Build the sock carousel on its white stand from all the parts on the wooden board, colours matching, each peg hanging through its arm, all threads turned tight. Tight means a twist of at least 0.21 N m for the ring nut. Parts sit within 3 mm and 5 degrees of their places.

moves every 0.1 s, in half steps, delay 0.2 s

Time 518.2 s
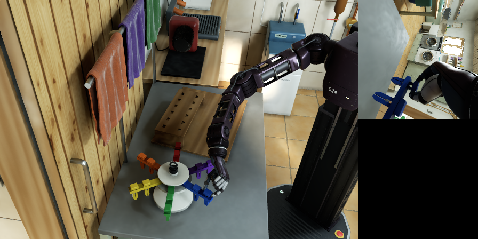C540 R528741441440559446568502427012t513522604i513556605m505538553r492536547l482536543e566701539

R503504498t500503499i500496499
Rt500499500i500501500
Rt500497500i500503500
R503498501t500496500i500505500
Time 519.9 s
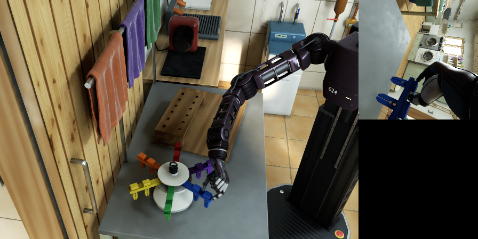C540 R528740440440559446568501427021t513516604i513562605m505537562r492534555l482533550e565700539

R513410535508510490500
R524428568516522480500t500495500
R531452594520530471500
R534464609521536466500
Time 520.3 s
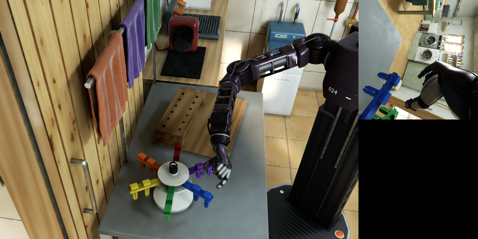C540 R530726445440563450565501424040t513503604i513576605m505537562r492534555l482533550e561691544

R534472609521536463500
R532472610520536461500
R530474604517534463500
R528476596515530467500
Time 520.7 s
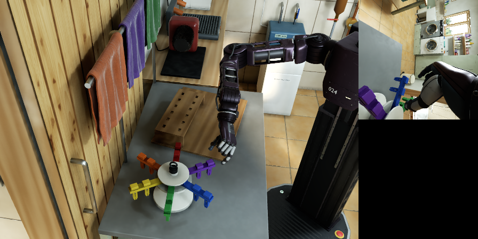C540 R537719469450583476543500410042t513502604i513576605m505537562r492534555l482533550e558680565

R524482579511526472500
R520486561507520477500
R513490539504512483500
R507494519504506491500
